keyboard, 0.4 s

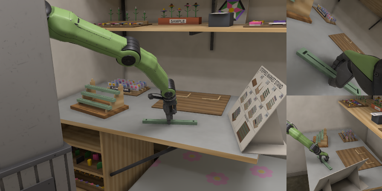R 112 539 1300, 7 100 -1, 15 0 99, 31, tips 15 24 124, 23 69 125, 6 70 125, -10 40 66. Base. Camera 559, -1 30 95, 100 3 0

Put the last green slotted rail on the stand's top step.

> x22 thumb 0 8 -2 index 0 -2 0 middle 0 -6 -2 ring 0 1 -1
